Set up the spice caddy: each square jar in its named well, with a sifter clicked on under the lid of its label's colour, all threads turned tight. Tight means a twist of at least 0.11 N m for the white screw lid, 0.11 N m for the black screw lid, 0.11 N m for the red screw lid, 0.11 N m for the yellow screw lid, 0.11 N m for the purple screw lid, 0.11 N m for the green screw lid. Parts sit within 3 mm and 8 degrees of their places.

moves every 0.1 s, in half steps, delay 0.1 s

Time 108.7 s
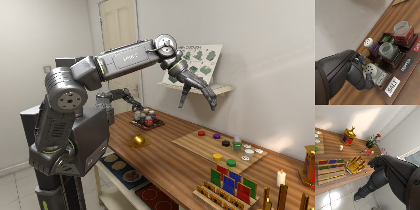C517 R528549404500600500597500476081t513490603i518589604m503590605r489590602l476588586e438526386 L455636659501600500405501468015t512479587i514439589m505464559r492466552l482467547e406588586

hold
hold
L500498500t502501504i500505504
L503466494t502508512i499497511m500500502r500500501l500500501
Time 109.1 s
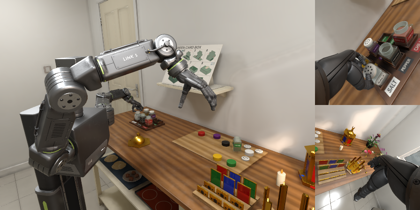C517 R528548404500600500597500476081t513490603i518589604m503590605r489590602l476588586e438526386 L455636659501600500405501468015t512479587i514439589m505464557r492465551l482467547e406588586

L512450481500504500500t501519515i498487514m500500505r500501503
L524446461500506500500t500521512i499480511r500501504l500501502
L544456433501510499500t500517505i500485505r500501502l500501502
L563470413500514500500t500508501r500500501
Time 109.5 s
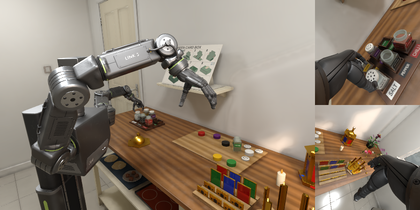C517 R529548406500600500597500476081t513490603i518589604m503590605r489590602l476588586e438527386 L457630656499600500405499470041t513497603i512424604m505464562r492466555l482467548e403584585

L576486400500516500500i500498500l500500501e478468488
L584496396499518499500t500501500e489468491
L584500393499520499500e497470494
L585500389499520499500e506474497
